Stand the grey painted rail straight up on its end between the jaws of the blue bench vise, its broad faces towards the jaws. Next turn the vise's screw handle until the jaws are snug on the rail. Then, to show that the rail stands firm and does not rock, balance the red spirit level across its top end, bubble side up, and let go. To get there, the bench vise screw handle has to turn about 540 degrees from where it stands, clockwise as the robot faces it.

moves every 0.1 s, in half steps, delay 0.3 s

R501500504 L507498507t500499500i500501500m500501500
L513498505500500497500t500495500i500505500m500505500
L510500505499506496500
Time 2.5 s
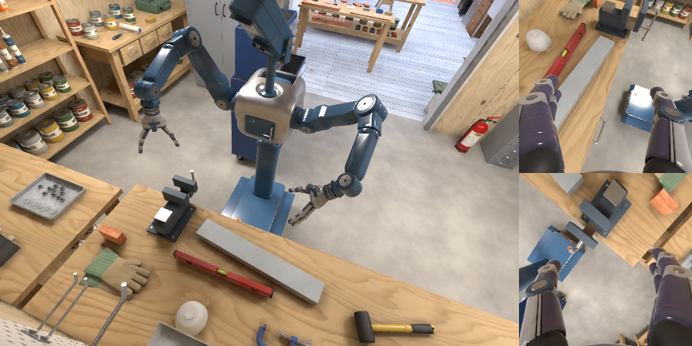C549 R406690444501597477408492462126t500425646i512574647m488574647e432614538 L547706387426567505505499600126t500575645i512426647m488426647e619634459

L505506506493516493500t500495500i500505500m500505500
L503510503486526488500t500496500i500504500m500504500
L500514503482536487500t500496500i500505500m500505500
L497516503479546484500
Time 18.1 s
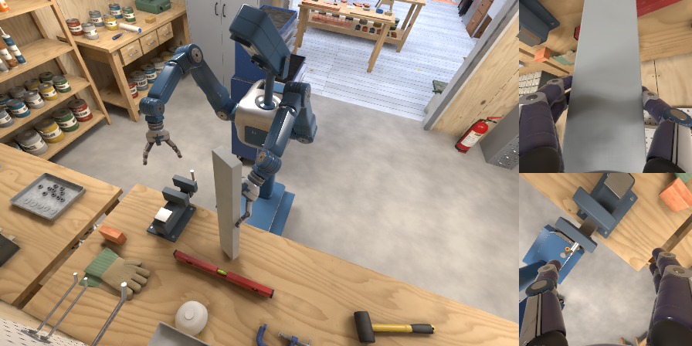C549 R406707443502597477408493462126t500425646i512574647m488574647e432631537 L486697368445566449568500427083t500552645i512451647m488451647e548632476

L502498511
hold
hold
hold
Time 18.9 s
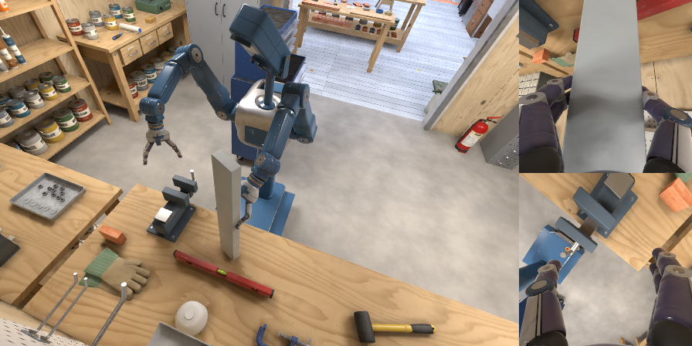C549 R406707443502597477408493462126t500425646i512574647m488574647e432631537 L486699368446566448569500427083t500552645i512451647m488451647e547632476

Lt500509500i500490500m500490500
Lt500512500i500488500m500488500
Lt500507500m500491499
Lt500502500i500496499m500496499
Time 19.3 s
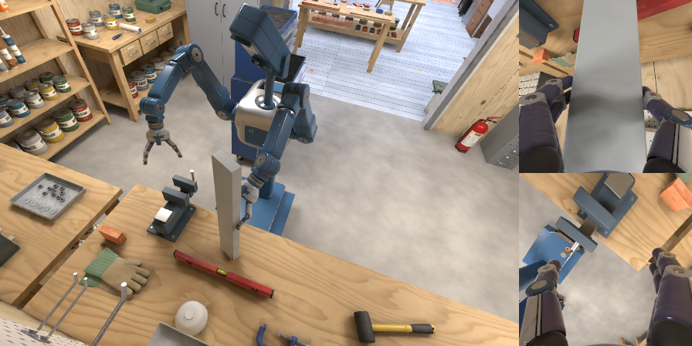C549 R406707444502597477408493462126t500425646i512574647m488574647e432631537 L486700369446566448569500427090t500556645i512448647m488448647e547632475

L501498507
Lt500499500
hold
hold
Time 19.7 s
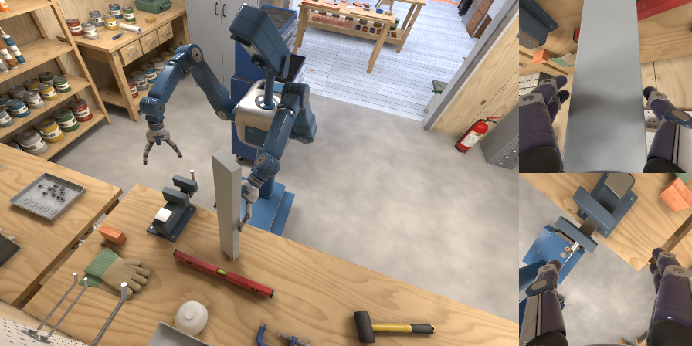C549 R406707444502597477408493462126t500425646i512574647m488574647e432631537 L486700369446566448569500427109t500564645i512438647m488438646e547632475

L505500512
L515500519
R504496502499500499500t500511500i500488500m500488500 L529500531501500501500
R514494495496498496500t500512500 L542502543506498503500
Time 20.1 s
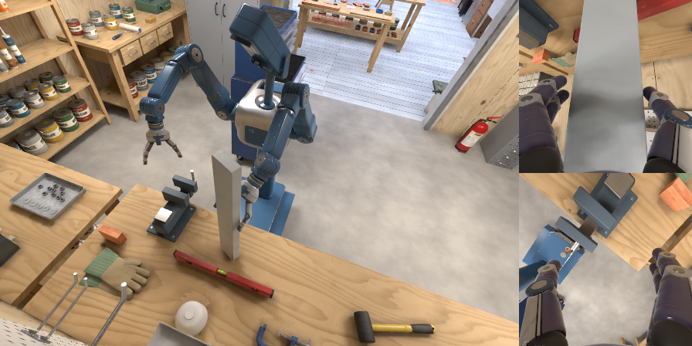C549 R406707444502597477408493462126t500425646i512574647m488574647e432631537 L486700369446566448569500427108t500564645i512438646m488438646e547632475

R528492483490494490500t500511499i500489499m500489499 L550508549512494508500
R542488466485490484500t500508499i500490499m500490499 L555516547524488514500
R554484450480486478500t500506500i500489500m500489500 L554524540532482520500
R566480436474484475500t500506500i500488500m500488500 L548530529539476524500
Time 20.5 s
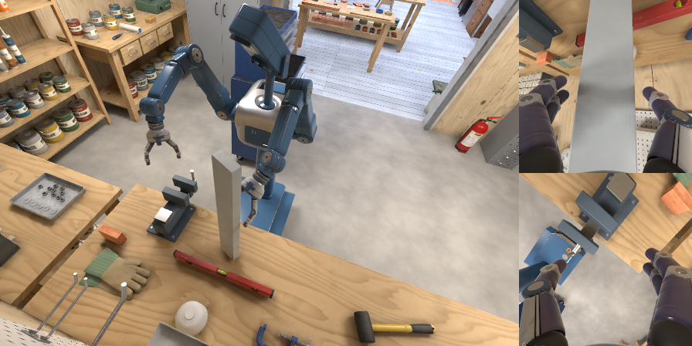C549 R407706442504597476408494461110t500435646i512563647m488563647e432631537 L493700374445567449570503428108t500564645i512438646m488438646e550630479

R575480428471482472500t500506500i500488500m500488500 L542534516544472527500
R578478428470482471500t500507500i500489500m500489500 L537534504543470529500
R578478428469484469500t500508500i500495500m500495500 L534532493540468528500
R576480429467486470500t500509500i500496500m500496500 L533532486539466527500
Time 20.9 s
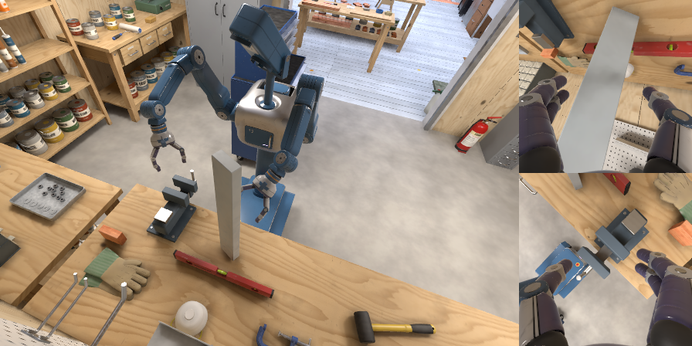C549 R421703428524589462413502451087t500444646i512548647m488548647e436630530 L503706381441569458577533445108t500564645i512438646m488438646e564627478

R576480429466486472500t500509500 L532530481539464527500
R578482431466486472500t500501500i500496500m500496500 L533532483540464526500
R581480428463488472500t500510499i500488499m500488499 L533532486540466526500
R582480430463490472500t500502500i500498500m500498500 L534530490539468527500
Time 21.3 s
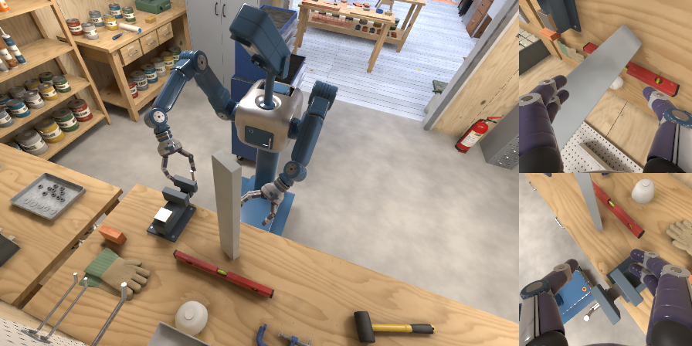C549 R438699413545573448420508441071t500454646i512542647m488542647e440630521 L510713379436568463577560477108t500564645i512438646m488438646e575629469

R582480430460492472500t500513498i500493499m500493499 L536530491540466528500
R583482431460494472500t500499500i500506500m500506500 L536528491540466526500
R579484435461496476500 L534528493540468526500
R570486443464496479500 L534528490539468524500
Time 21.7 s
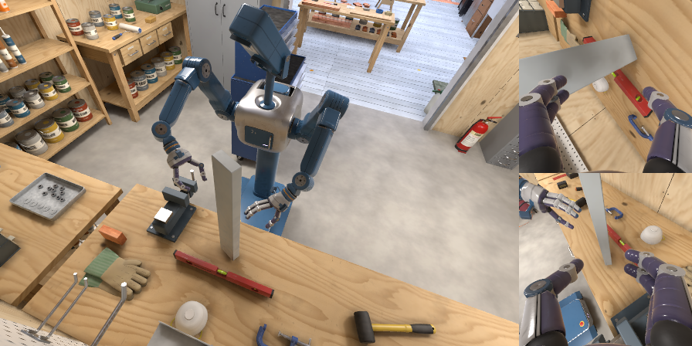C549 R452695399559553439425507434060t500459645i512536646m488536646e445632512 L515719376432565466567574509108t500564645i512438646m488438646e582633463

R557488458470498482500 L532524490532472520500
R542492472478500485500 L524516491524478514500
R523494487486500491500t500499500 L514508498514486509500
R510494499
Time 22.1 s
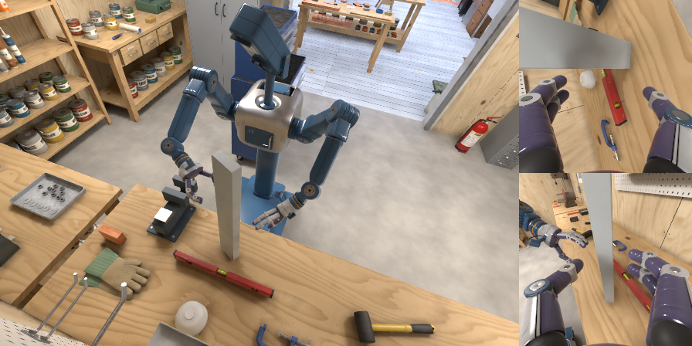C549 R467692386567527431428502431064t500459645i512540646m488540646e453636500 L522725374428562468547577543108t500564645i512438646m488438646e593639457

L504498504
hold
hold
R503498503
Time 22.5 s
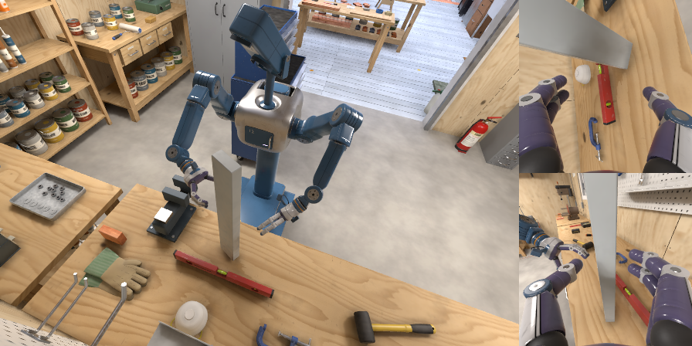C549 R471691383568517429428500431066t500458645i512541646m488541646e457639495 L524727372427560468538575554108t500564645i512438646m488438646e596642454

hold
R503498506 L506498500
R504496507
hold
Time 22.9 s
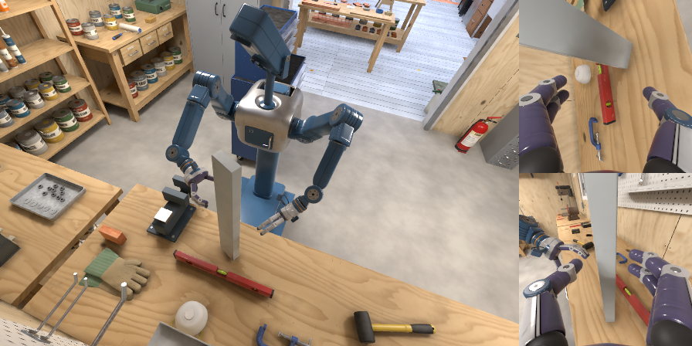C549 R471691382568517429428500431066t500458645i512541646m488541646e457638495 L524727372427560468539575553108t500564645i512438646m488438646e596642454

hold
L504498502
hold
R506500500
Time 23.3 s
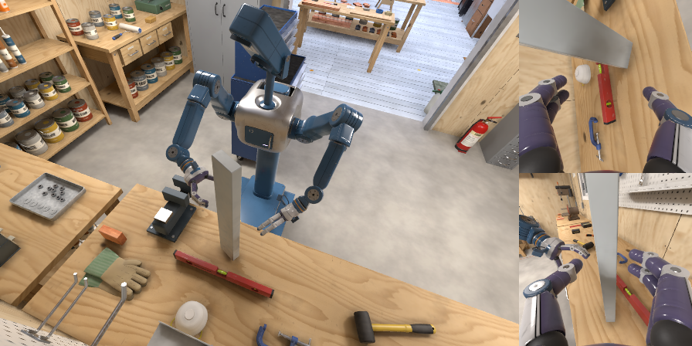C549 R471691383568517429428500431066t500458645i512541646m488541646e457638495 L524727372427560468539575553108t500564645i512438646m488438646e596642454

R512502492t500504500i500496500m500496500
R520504484t500505500i500495500m500495500
R529506476t500505500 L506498503
R535506470t500502500i500498500m500498500
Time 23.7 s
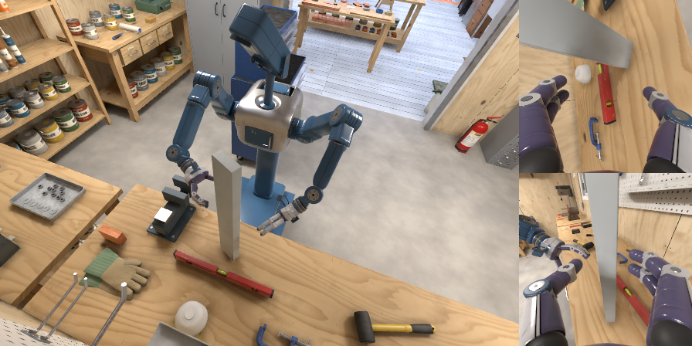C549 R472691382568517429428500431066t500458645i512541646m488541646e457638495 L524727372427560468539575553108t500564645i512438646m488438646e596642454

R538508468t500510499i500493500m500493500
R537506469t500503500i500498500m500498500
R536506472t500510498i500492499m500492499
R531504477t500497500i500501500m500501500
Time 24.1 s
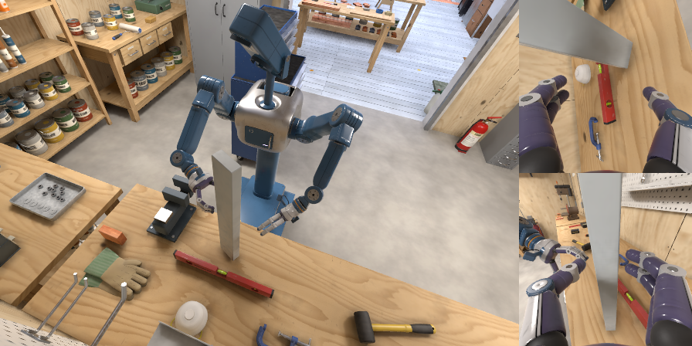C549 R478693375568518429428500430054t500464645i512536646m488536646e463642489 L524727372427560468539575553108t500564645i512438646m488438646e596642454

R525504485t500496501
R514500495
hold
Rt500499500
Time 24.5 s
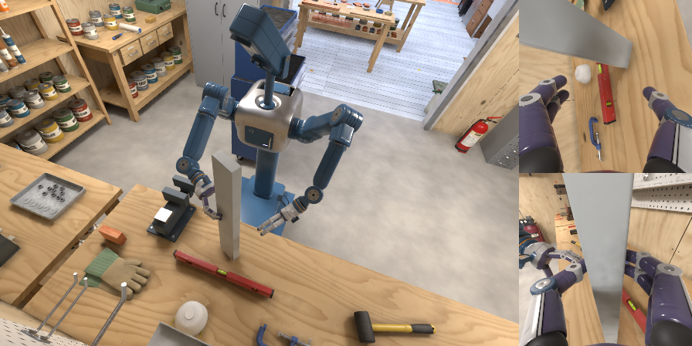C549 R484694370568517429428500430046t500469644i512532646m488532646e466645485 L524727372427560468539575553108t500564645i512438646m488438646e596642454

R503498506500498500500t500504500i500497501m500497501
Rt500505500i500495501m500495501
Rt500505500i500495500m500495500
Rt500505500i500494500m500494500
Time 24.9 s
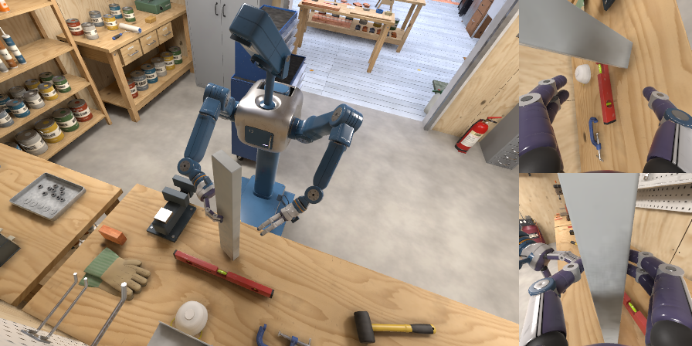C549 R485694369568517429428500431052t500465646i512534646m488534646e467646484 L524727372427560468539575553108t500564645i512438646m488438646e596642454

Rt500506500i500494500m500494500
Rt500506500i500495500m500495500
Rt500506500i500498500m500499500
Rt500504499i500497499m500497499
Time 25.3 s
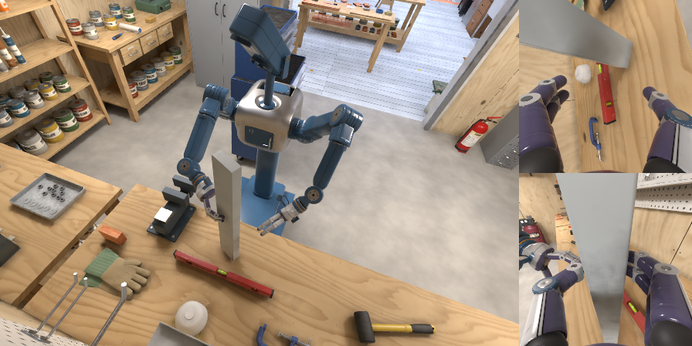C549 R485694369569517430428500430039t500472646i512527647m488527647e467646484 L524727372427560468539575553108t500564645i512438646m488438646e596642454

Rt500515494i500487496m500487496
Rt500525489i500478493m500478493
Rt500530486i500475491m500474491
Rt500529487m500475491
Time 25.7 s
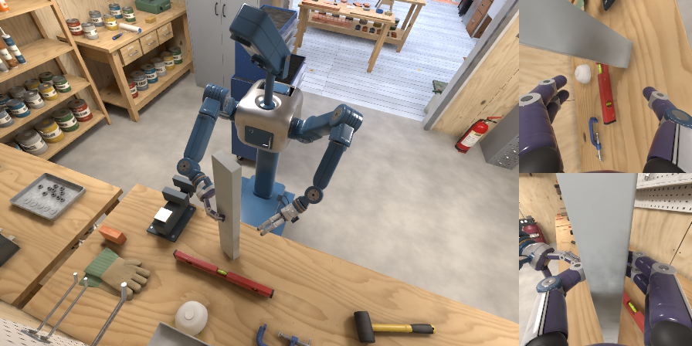C549 R484694369569517430428500430035t500475646i512526647m488527647e467646484 L524727372427560468539575553108t500564645i512438646m488438646e596642454

Ri500475491m500475491
hold
hold
hold
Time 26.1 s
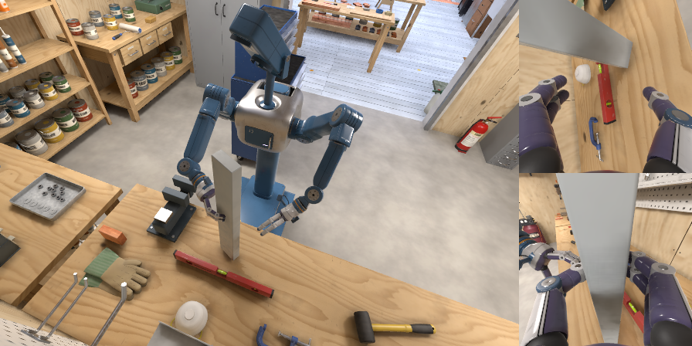C549 R485694369569517430428500430032t500476645i512525646m488525646e467646484 L524727372427560468539575553108t500564645i512438646m488438646e596642454

hold
hold
R501496507
hold
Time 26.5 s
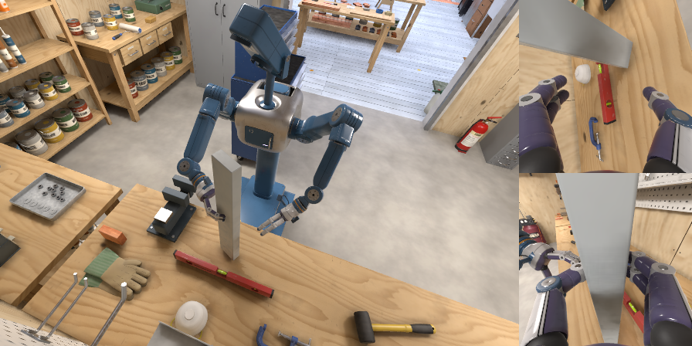C549 R485694369569517430428500430032t500476645i512525646m488525646e467646484 L524727372427560468539575553108t500564645i512438646m488438646e596642454

hold
hold
L504494504
R504486507e480524469 L504486504e462504470
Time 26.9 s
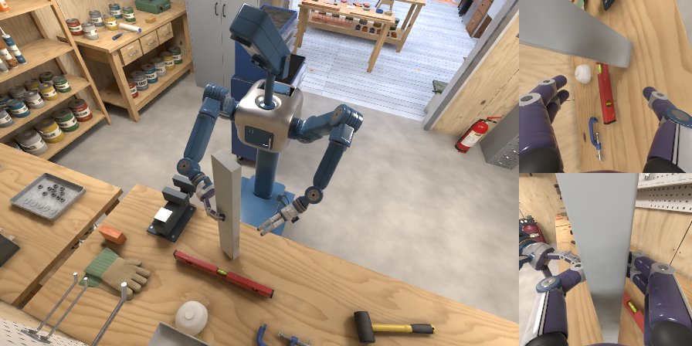C549 R484694369569518430428500430032t500476645i512525646m488525646e467646484 L524727372427560468539575553108t500564645i512438646m488438646e596642454

R504470507e480510470 L504472504e463490469
R504450507e478494471 L506456503e463476469
R504436510e478486474 L505444506e463468472
R505430512e478484474 L507440507e464466473
